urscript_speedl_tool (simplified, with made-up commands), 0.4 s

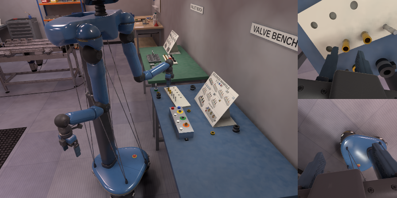R -481 845 830, 0 100 0, -88 0 48, 94. L 164 872 1698, 0 100 0, -37 0 -93, 36. Base. Camera 959, -2 52 86, 100 3 0

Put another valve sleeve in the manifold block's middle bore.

right: speedl(in_tool([0.000, 0.000, 0.000, 0.00, 0.00, 0.00]), a=5)
right: rq_move(0)
left: speedl(in_tool([-0.003, -0.005, 0.000, 0.00, 0.00, 0.00]), a=5)
left: rq_move(158)
set_base([0.000, 0.000, 0.000])
